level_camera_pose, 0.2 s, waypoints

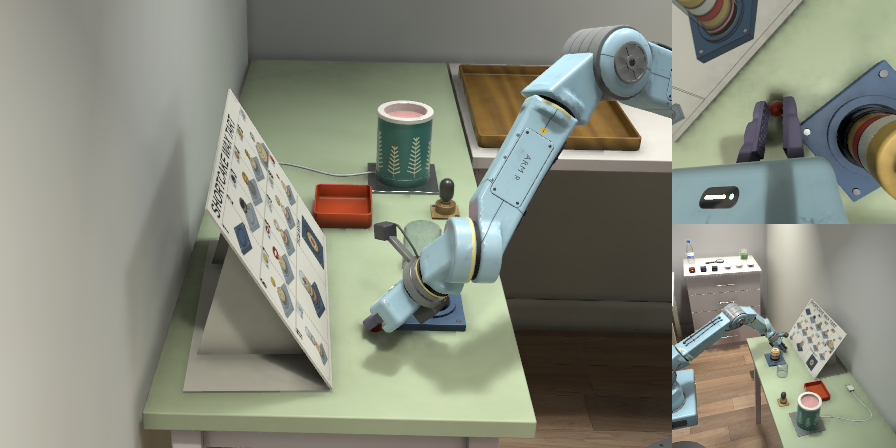R 74 759 1205, -57 74 36, 53 0 85, 17. Camera 782, 1 46 89, 100 -1 0
R519690551443574536553500585017

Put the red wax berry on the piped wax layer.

R519685551443574536553500585017
